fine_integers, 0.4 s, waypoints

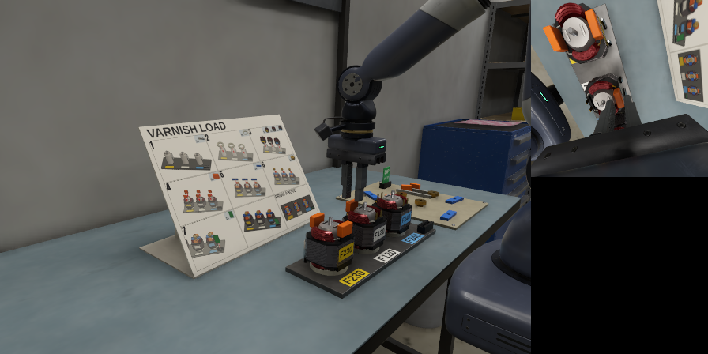R 397 59 112, 0 0 -100, 100 0 0, 19. Base. Camera 8 691 331, 70 -67 -25, -70 -72 0
39661,5854,11199,22169,22251,29,1889,0,0,0

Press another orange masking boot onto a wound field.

40844,-581,14064,23958,20290,33,2489,-8,-8,-1
